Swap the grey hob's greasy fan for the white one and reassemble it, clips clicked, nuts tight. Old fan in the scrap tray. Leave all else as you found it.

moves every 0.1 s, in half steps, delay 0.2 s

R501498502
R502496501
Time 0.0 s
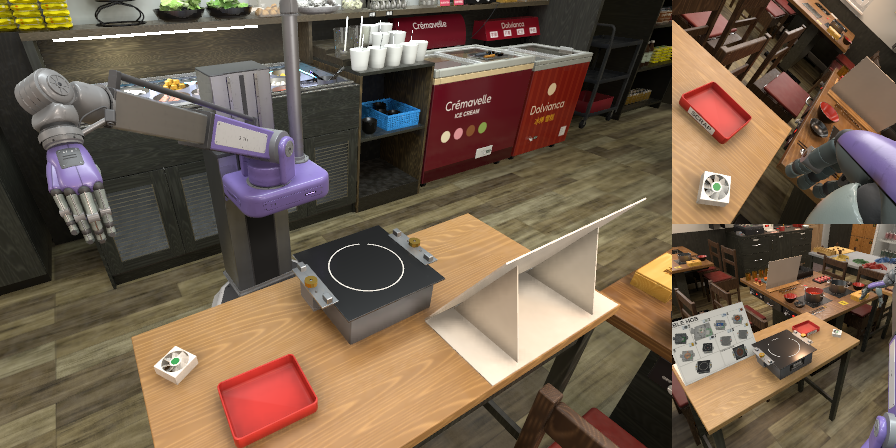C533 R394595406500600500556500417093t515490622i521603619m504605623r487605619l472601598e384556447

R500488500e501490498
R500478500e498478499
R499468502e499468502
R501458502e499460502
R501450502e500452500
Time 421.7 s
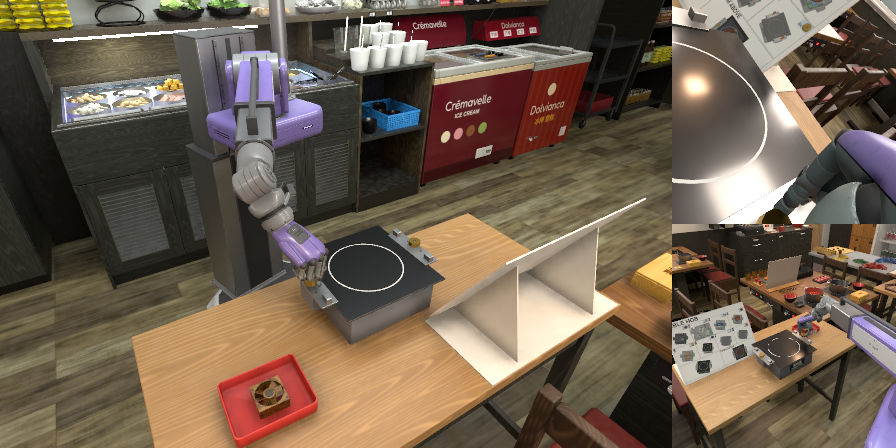C533 R486636413500600502580501440004t514530622i516565623m507533570r492529564l483531557e457583449

R503500504497614501500
R504500502496614503500
R502498501498618504500
R502498501498620504500
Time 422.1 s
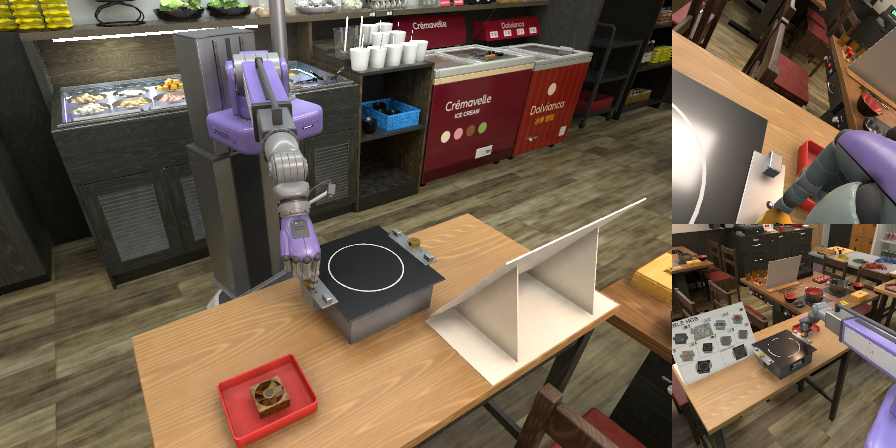C533 R486636414501600501505501400004t515530622i516566623m507533570r492529564l483531557e473583465

R503498499499624502500
R501498498499626502500
R501498498501626503500
R501498498503626504500
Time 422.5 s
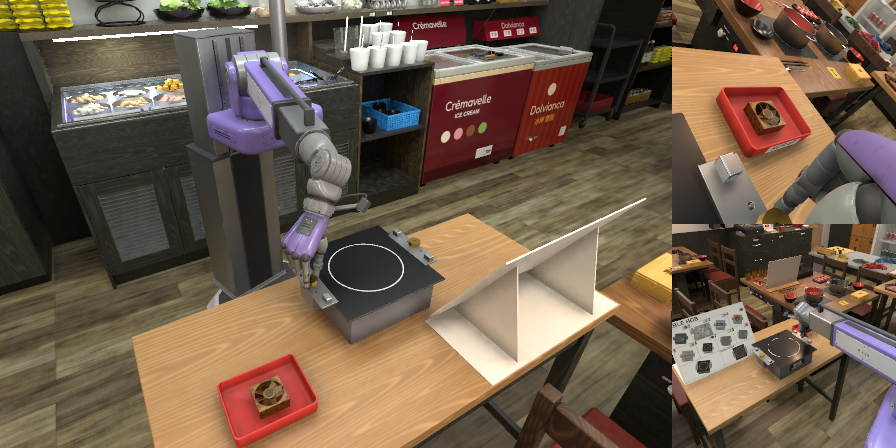C533 R486636414502600500439501421004t515530622i516566623m507533570r492529564l483531557e487583462

R501498498503626504500t505513496i501488497
R501498498504624502500
R500498500502612501500
R498498499502596501500
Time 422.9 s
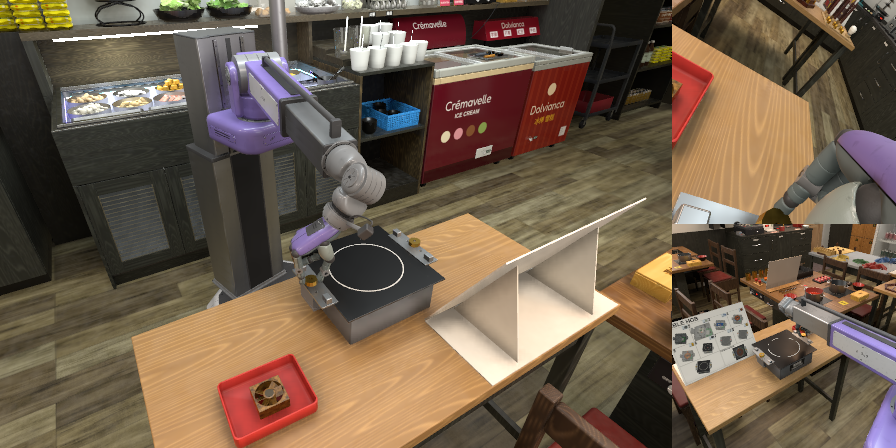C533 R486636414501600499400501492004t515530622i516566623m507533570r492529564l483531557e501583445

R498498499504564502500
R498498499504532502500
hold
hold
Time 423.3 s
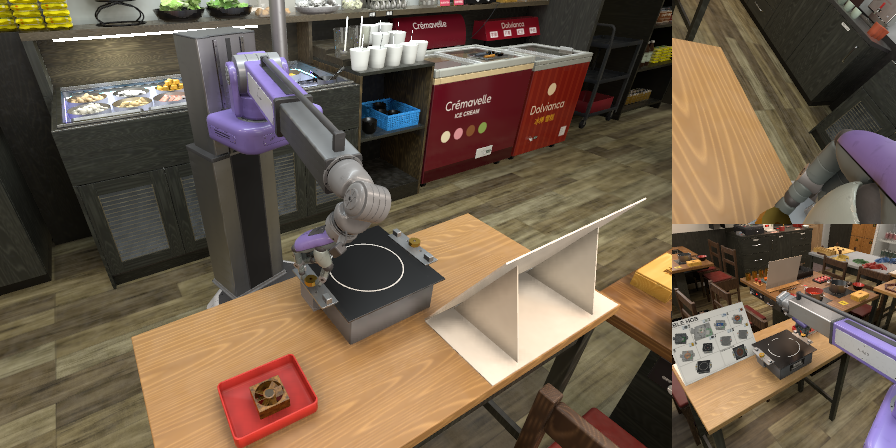C533 R486636414500600499411500546004t516531622i516567623m507533570r492529564l483531557e503583428

Rt502511496i501488498
R498498499501494498500t501505498i500494499r500500499
R497500501501486498500t501500500i501500500r500501500
R497500501500464500500t500499500i500501500r499500500
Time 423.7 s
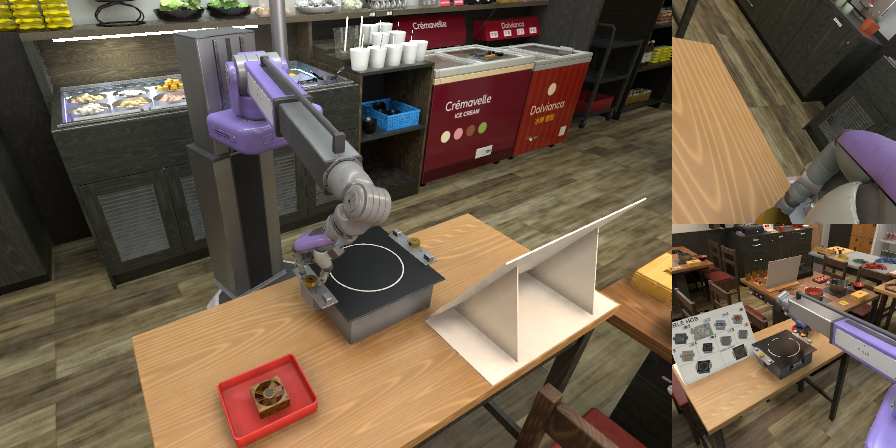C533 R486636414500600500412500547004t516530622i515567623m507533570r492529564l483531557e503584427

R499500502500440500500r500500499
R499498502498410499500t500499500i500501500r500500499
R499498502498390499500t500499500i500501500
R499498502497378501500t500496500i501503500
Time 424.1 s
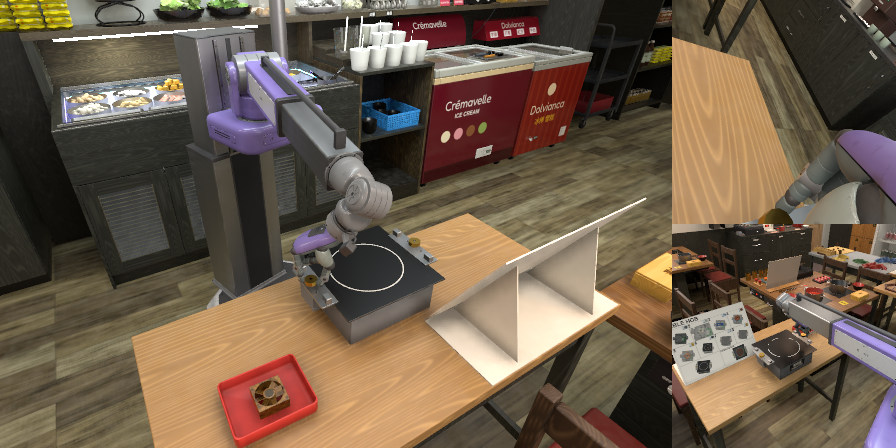C533 R486636413500600501402500521007t517529622i515569623m507533570r492529564l483531557e503584432

R498498504497374501500i500503500
R500498504498374499500t500496500i500502500m500500503r500500503l500500502
R498496504498376499500t499496500m500500507r499501507l500500506
R499498502498376499500m499502511r499500505l500501509
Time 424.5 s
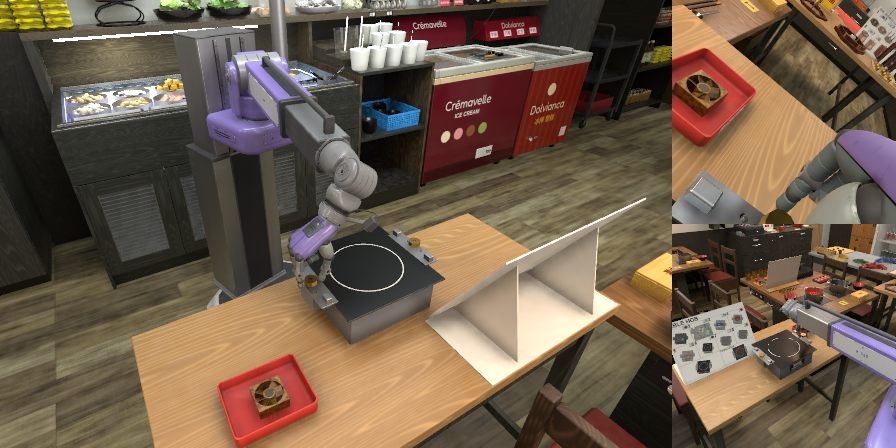C533 R486636413500600501417501444012t517525622i516572623m507533570r493529564l483531557e498583452

R499498502496376498500i500501500m499502507l500501506
R497496501496378498500m500501504r500501503
R497496501497382496500t499500500i499501500m500501503r500501503l500501502
R496496500497384496500m500501503r500501503l500501502
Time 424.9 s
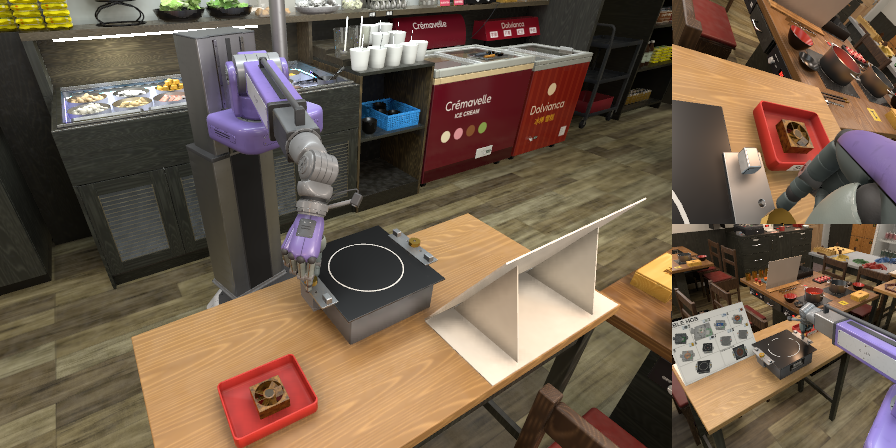C533 R487637414499600501485501401016t516522622i516572623m506534580r492529571l482531564e481583464

R498498499499384497500m500501503r499501503l500501502
R498496499499380497500m500501503r499501503l500501502
R500496500500376496500m500501503r500501503l500501502
R498496499500376496500m500501503l500500502
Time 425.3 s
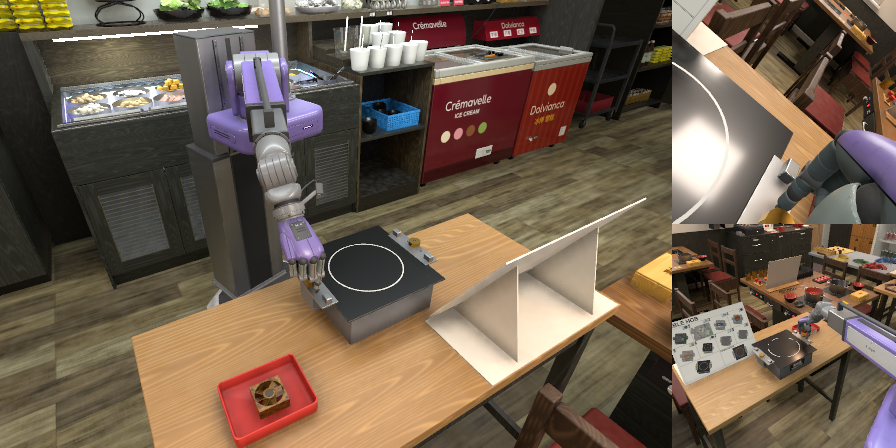C533 R486637414498600500559501419017t515522622i515573623m507535583r491531575l482532566e464583460

R501496498502374496500l500500503
R501496498504374497500
R500498500503374499500
R498498499503376499500
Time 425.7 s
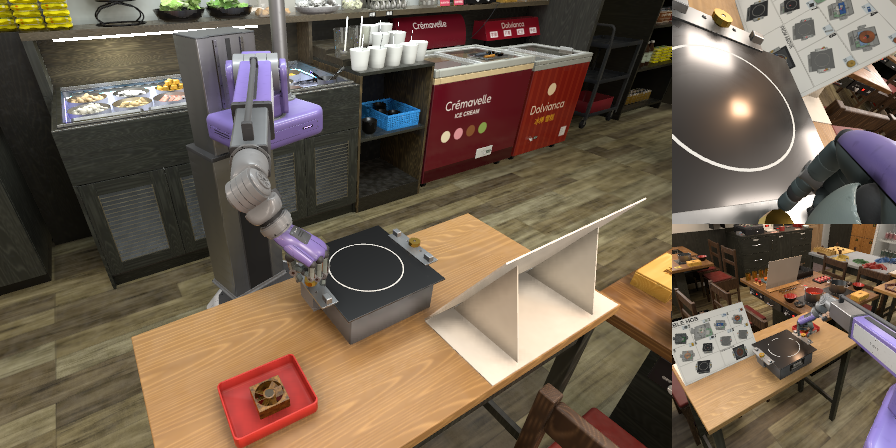C533 R486636414499600499599501489018t515522622i515573623m507536586r492532578l482532569e455583442

R500498500503376499500
R500496500504386500500
R500496500504406500500
R502496501502438501500
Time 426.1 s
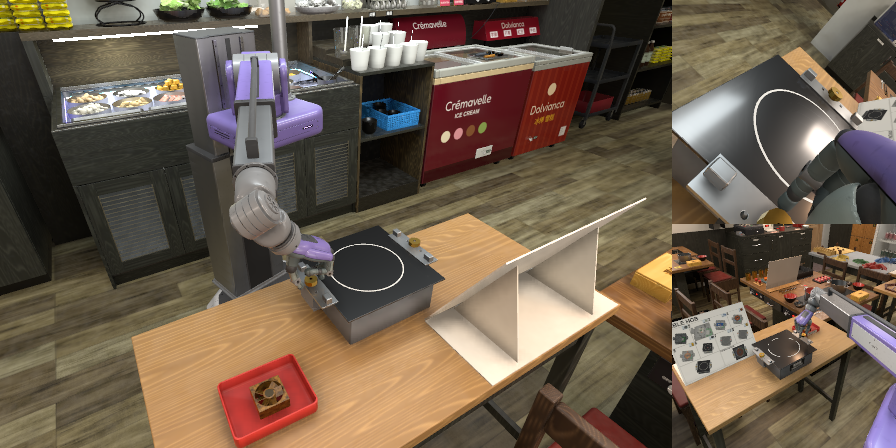C533 R486636413500600499570501571018t515522622i515573623m507536586r492532578l482532570e465584416

R501496503502470501500
hold
R499498502
hold
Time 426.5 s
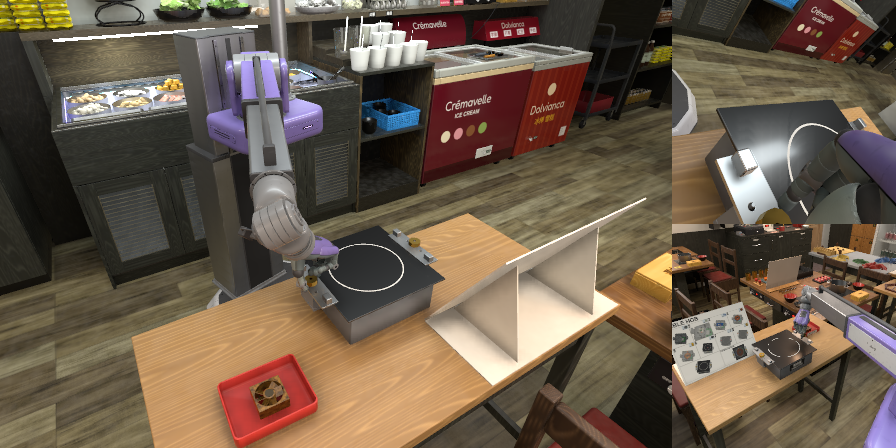C533 R486636414500600499548500588018t515522622i515573623m507536586r492532578l482532570e471584412

hold
R499498502500502500500
Rt500504500i500497500
R499498502500504500500t500505500i500496500
Ri500496500
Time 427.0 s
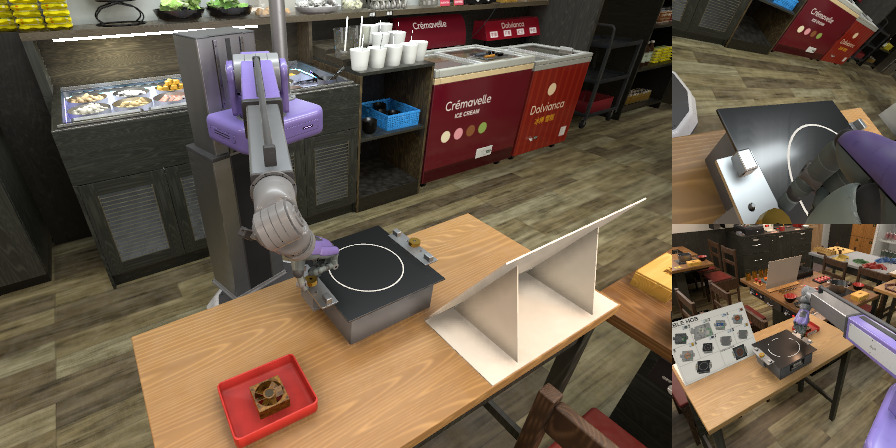C533 R486636413500600500548500588018t515522622i515573623m507536586r492532578l482532570e471584412

R499498502500504500500t500504500i500495500
R499498502500504500500t500504500i501495500
R499498502500504500500t500504500i501495499
R499498502500508500500t500500499i500499500
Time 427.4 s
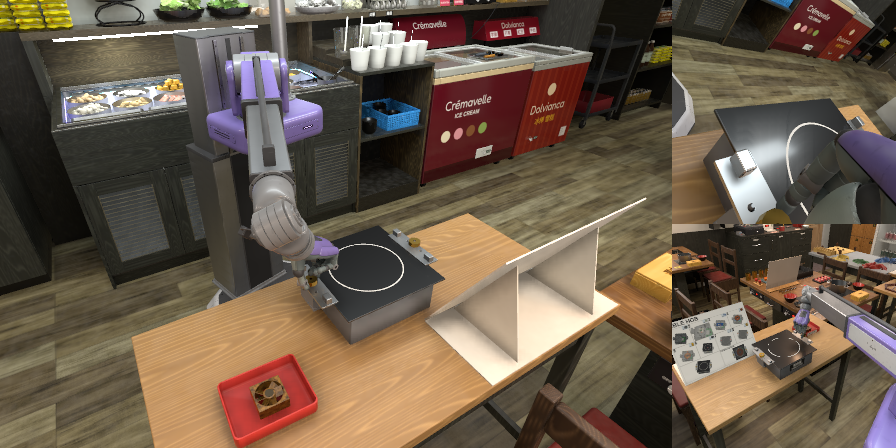C533 R486636414500600500550500587010t515527622i515568623m507536586r492532578l482532570e471584412

R499498502500522500500t501505498i501494499m500500499r500499499l501500500
R499498502500540500500t501511497i501489498m500498496r500499496l501499497
R499498502498570499500t502513496i502486497l502499496
R497498501498596499500t502513496m500498496r500499496
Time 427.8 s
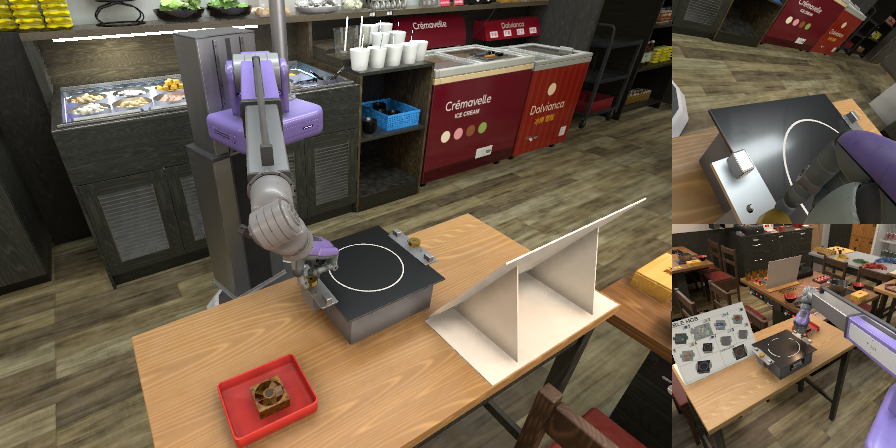C533 R486636413500600500556500583008t515528622i515566623m507536586r492531578l482532570e469584413

R499498502498612499500m500498496r500499496l502500496
R499498502500616500500m500498496r500499496l501499496
R499498502498618499500m500499496r500499496l501499496
R499498502498616499500m500499496r500499496l500499496
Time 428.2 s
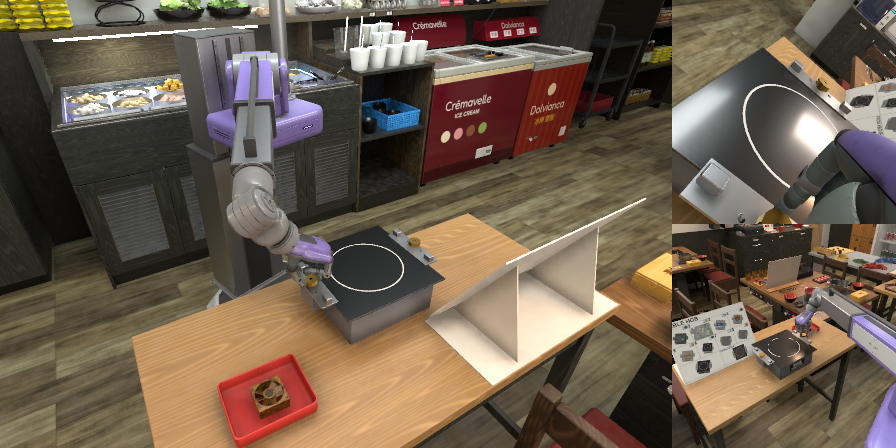C533 R486636413499600500592500540005t515529621i516565623m507534581r492530574l483531565e459584424

R498498504498616499500m500499496r500499496
R500498504498616499500m500499496r500499496l501500497
R500498504497616501500m500499496r500499496
R501498503497616501500
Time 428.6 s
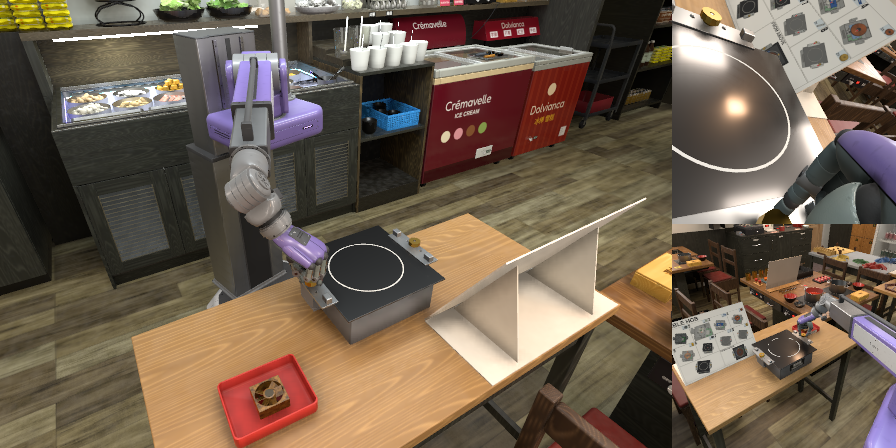C533 R486636413500600501593501464004t514529621i516565623m507532576r492529569l483530560e456583444

R501498503497616501500t504512496m500500497r500500497l500501499
R501498503497616501500
R501498503498616504500
R502498501498616504500t503511497m500501498r499501498
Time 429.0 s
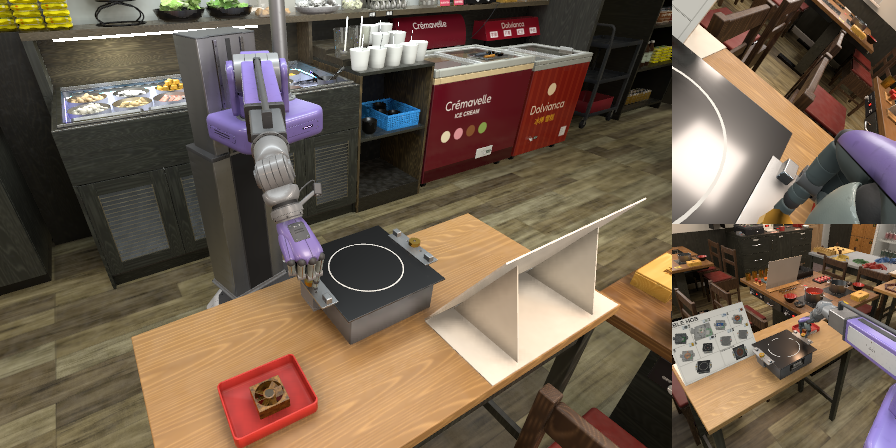C533 R486636414501600501532501405004t514530621i516565623m507531572r492528565l483531557e469583463

R502496501498616504500
R502496501498616504500
R502498501500618504500
R502498501501618503500
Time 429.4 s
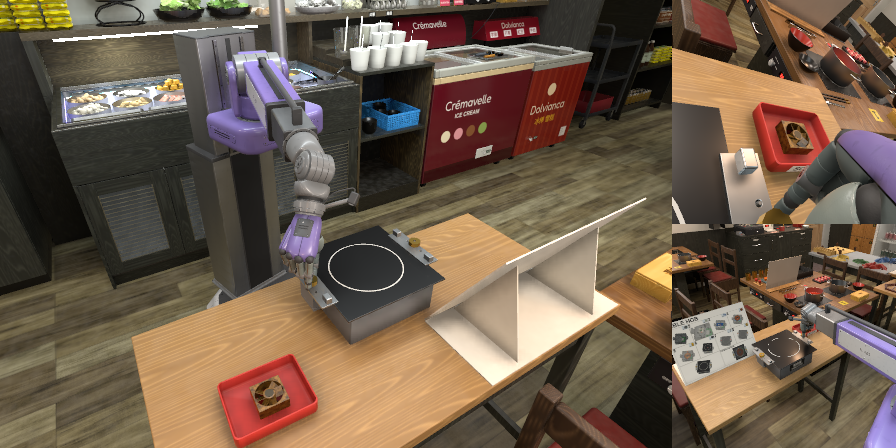C533 R486636414502600501466501406004t515530621i516566623m507532570r492529565l483531556e482583464

R502496501501618503500
R500496500501616503500
R501496498504616502500
R501496498504614502500
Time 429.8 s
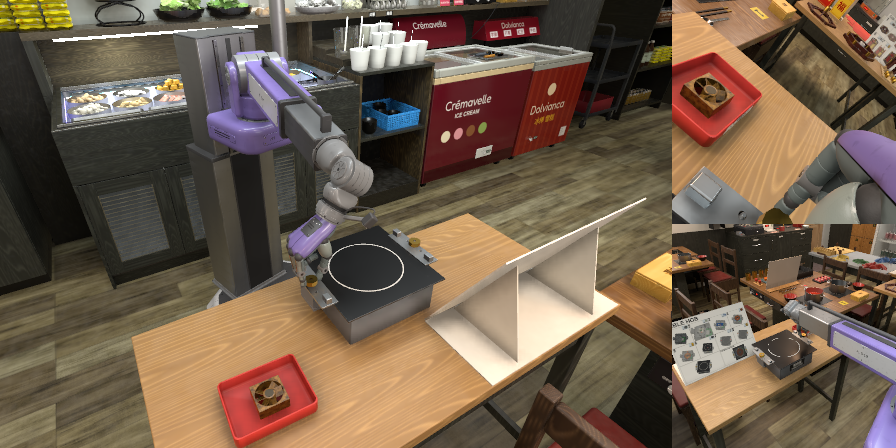C533 R486636414501600499410501457005t515529621i516566623m507532570r492529564l483531556e498583452

R501496498504600502500
R500496500502578501500
R500496500502546501500
Rt504511496r500500498
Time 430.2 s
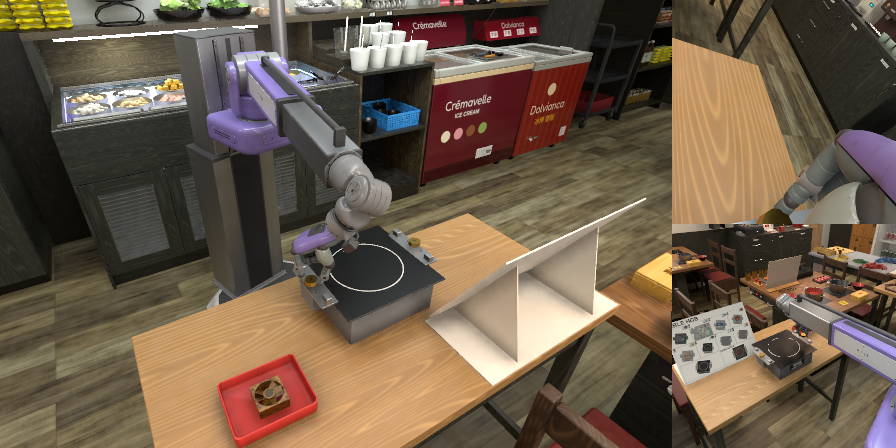C533 R486636414500600499404500529004t515530621i516566623m507532570r492529564l483531556e503584433

hold
hold
R500498500501494498500t502506499i501493499r500500499
R500498500501486498500t499500500i500501500r500500501
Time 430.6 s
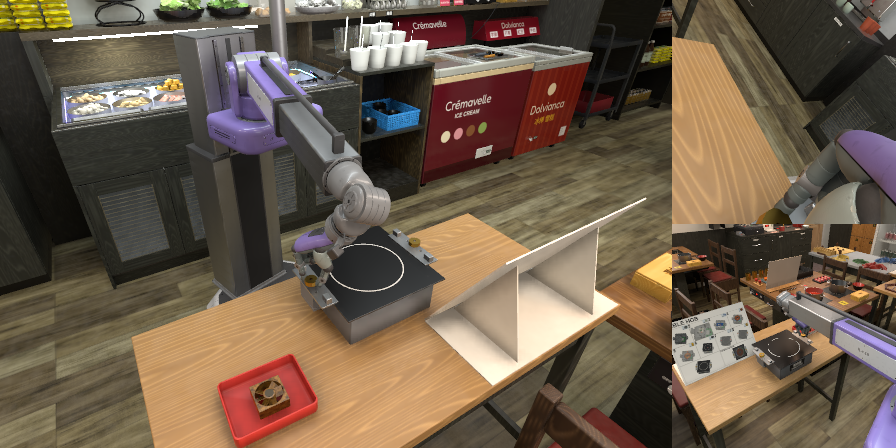C533 R486636414500600500412500548004t515530621i516566623m507532570r492529564l483531556e503584427

R500498500500464500500t499499500r499500500
R500498500500440500500r499500500
R499498502500410500500t500499500i501500500r500500499
R499498502500388500500t500498500i500501500
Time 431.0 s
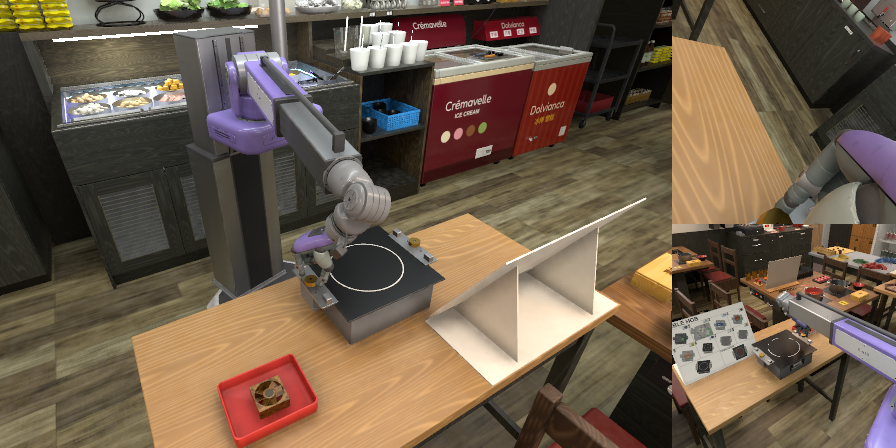C533 R486636413500600500406500534007t515529621i515568623m507532570r492529565l483531557e503584432

R499498502497378501500t500495500i500504500
R498498504497374501500t500495500i500504500
R498498504498376499500i500503500m500500503r500500503l500500502
R498496504498374499500m500502511r500499505l499500509
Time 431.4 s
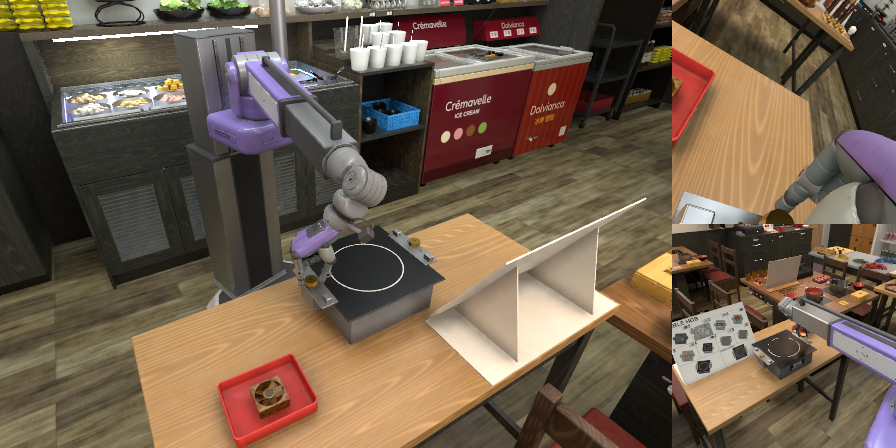C533 R486637413500600501404501472010t515526621i516569623m507532570r492529565l483531557e501584447

R499496502496376498500m500501508r499502509l499500506
R499496502496376498500i499501500m500500508r499502507l500501509
R497498501496378498500m499501506r500501504l500501506
R496498500498382499500r500501503l500501502
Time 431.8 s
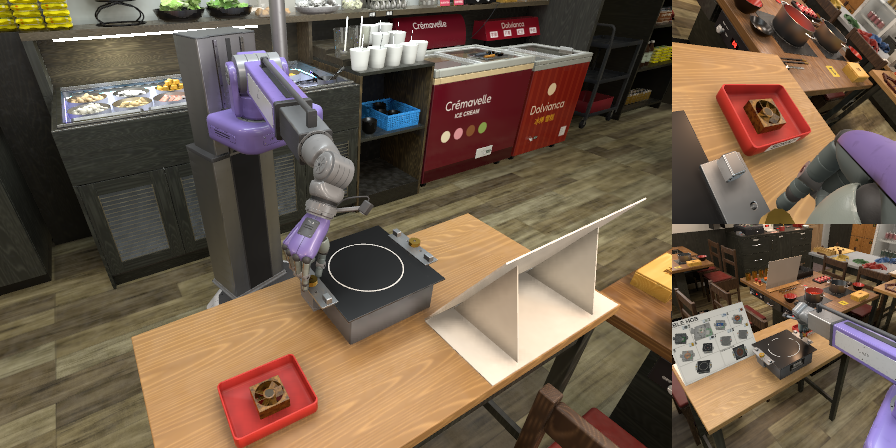C533 R487637414500600501456501410015t515523622i516573623m507534578r492529571l482531563e486583463

R496498500499386497500r500501503l500501502
R497496501499384497500m500501503l500501502
R498496499500380496500m500501503l500501504
R498496499500376496500m500501502
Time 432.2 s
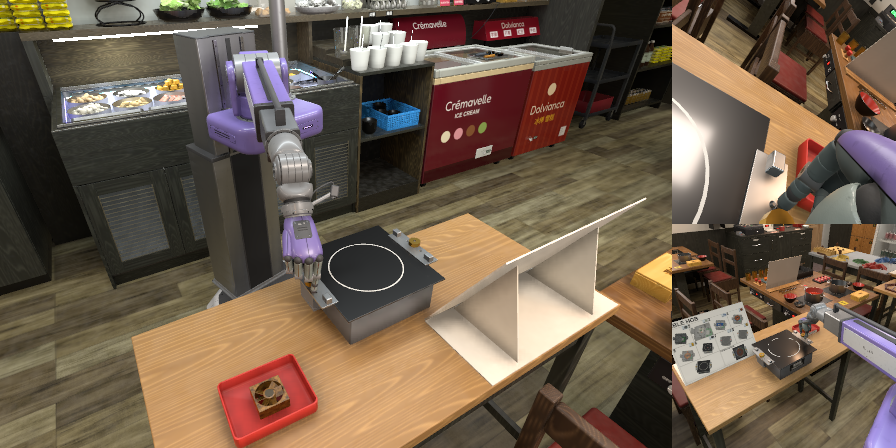C533 R486637414498600501533501406016t515523622i515574623m506534583r492531576l482532567e468583463

R499498497502374496500m500502502l500500501
R500498500502374496500m500501501l500500501
R500496500502374496500
R500496500502374496500
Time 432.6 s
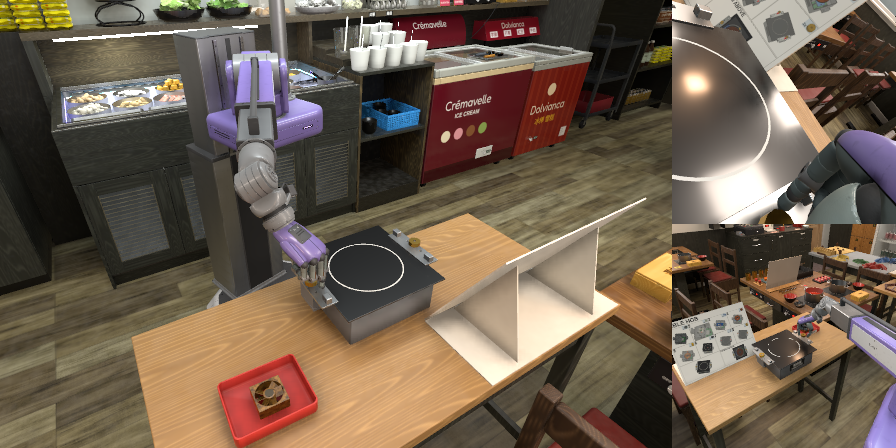C533 R486637414499600499591501458017t515523622i515574623m506536586r491531578l482533570e457583447

R498496499503374499500
R498498499504376502500
R500498500504388502500
R500498500504406500500
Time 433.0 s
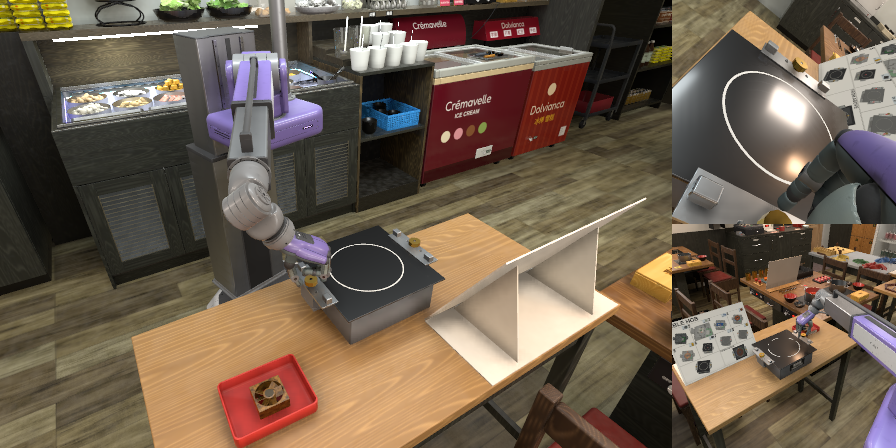C533 R486637414500600498592501540017t515523622i515573623m506536587r491531578l482532571e459584425

R502496501503440499500
R499496502502472501500
hold
R499498502502498501500
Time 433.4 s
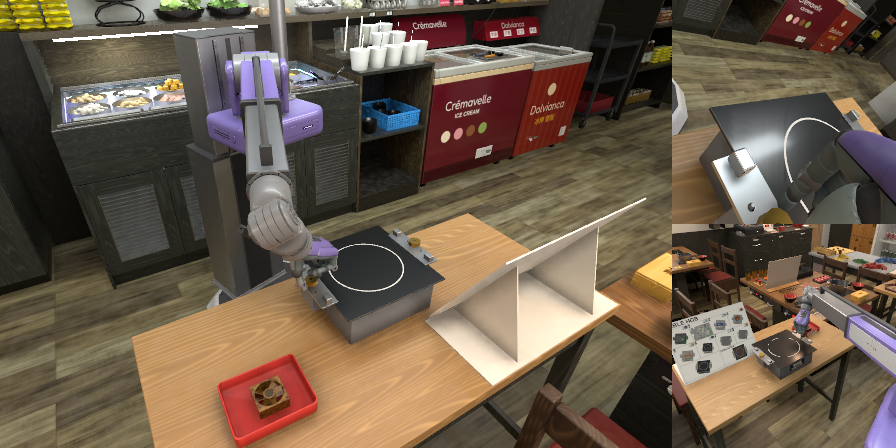C533 R486637413501600499551500586017t515523622i515573623m506536587r491531578l482532571e470584413

hold
hold
R499498502500502500500t500501501i500494500
Rt500504500i500492499
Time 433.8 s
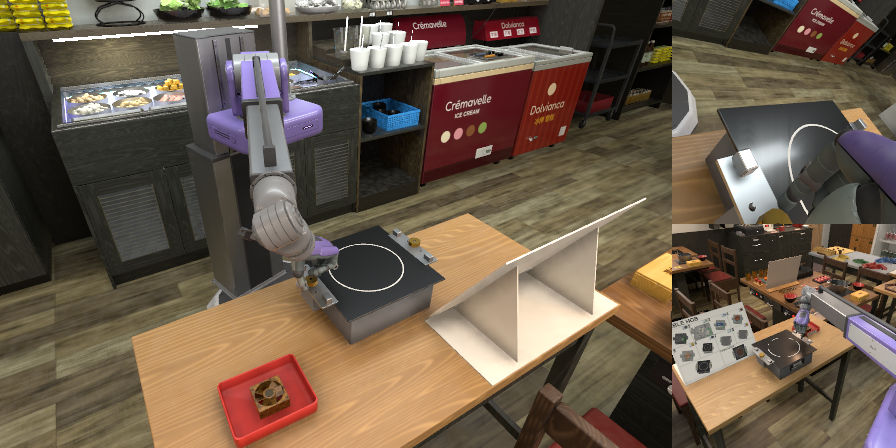C533 R486636413500600500548500588017t515523622i515573623m506536587r491531578l482532571e471584412

R499498502500504500500i501492499
Rt500505500
R499498502500504500500t500504500i500503500
R499498502500504500500t500504500i500504500
